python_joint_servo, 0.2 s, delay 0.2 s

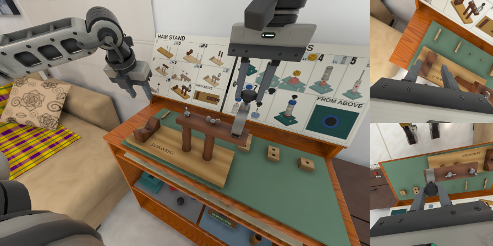R joints 120 5 -91 73 -61 100 -111, 416 32 294, 0 -1 -100, -3 100 -1, 30. L joints 120 76 -101 118 -96 89 54, 432 356 210, 39 11 -91, 24 -97 -1, 50. Torso joints 341. Base. Camera 117 38 426, 70 34 -62, 44 -90 0
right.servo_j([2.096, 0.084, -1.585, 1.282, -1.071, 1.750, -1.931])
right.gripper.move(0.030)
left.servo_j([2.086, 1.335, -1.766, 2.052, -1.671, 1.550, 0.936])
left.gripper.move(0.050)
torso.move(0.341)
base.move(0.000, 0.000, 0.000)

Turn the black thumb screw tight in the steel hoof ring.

right.servo_j([2.187, 0.079, -1.720, 1.285, -0.950, 1.667, -1.024])
right.gripper.move(0.026)
left.servo_j([2.084, 1.336, -1.768, 2.053, -1.672, 1.548, 0.937])
